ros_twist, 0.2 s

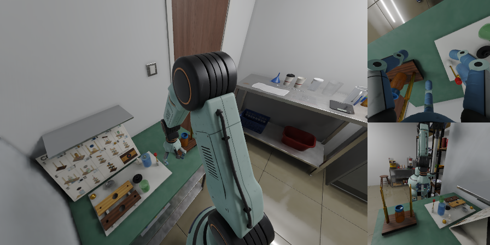R 401 -85 155, 1 -1 -100, 74 67 0, 94, tips 0 -55 146, 48 27 146, -48 28 147. Base. Camera 32 154 781, 58 -51 -64, -66 -75 0

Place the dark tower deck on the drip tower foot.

twist: {linear: {x: 0.006, y: 0.238, z: -0.043}, angular: {x: -0.01, y: -0.03, z: -0.43}}
gripper: {position: 0.095}
thumb: {thumb_x: 0.000, thumb_y: 0.000, thumb_z: 0.000}
index: {index_x: 0.000, index_y: 0.000, index_z: 0.000}
middle: {middle_x: 0.000, middle_y: 0.000, middle_z: 0.000}
cmd_vel: {linear: {x: 0.000, y: 0.000}, angular: {z: 0.00}}
